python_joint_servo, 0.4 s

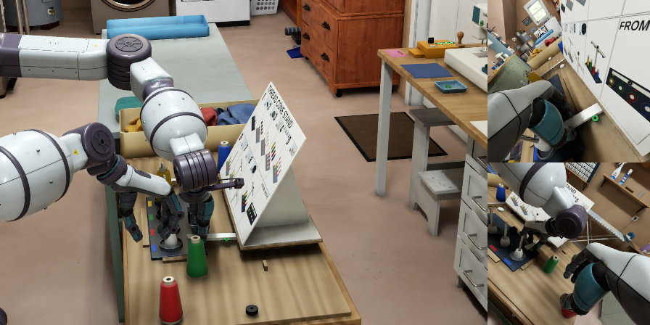R joints 103 85 -82 135 60 -58 45, 566 -329 185, 0 0 -100, 98 21 0, 35, tips 21 30 153, 34 85 155, 9 86 155. L joints 113 0 -108 77 85 -107 167, 689 -114 43, -3 -2 -100, 0 -100 2, 16, tips 21 -39 153, 34 -76 154, 9 -76 153. Torso joints 445. Base. Camera 563 -1747 971, 13 90 -41, 99 -15 -2
right.servo_j([1.793, 1.491, -1.423, 2.350, 1.056, -1.019, 0.780])
right.gripper.move(0.035)
right.move_thumb(0.021, 0.030, 0.153)
right.move_index(0.034, 0.085, 0.155)
right.move_middle(0.009, 0.086, 0.155)
left.servo_j([1.977, -0.001, -1.886, 1.339, 1.477, -1.864, 2.912])
left.gripper.move(0.016)
left.move_thumb(0.021, -0.039, 0.153)
left.move_index(0.034, -0.076, 0.154)
left.move_middle(0.009, -0.076, 0.153)
torso.move(0.445)
base.move(0.000, 0.000, 0.000)

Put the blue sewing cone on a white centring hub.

left.servo_j([1.976, 0.018, -1.880, 1.412, 1.476, -1.873, 2.954])
left.gripper.move(0.001)
left.move_thumb(0.024, -0.069, 0.142)
left.move_index(0.031, -0.061, 0.148)
left.move_middle(0.008, -0.061, 0.147)
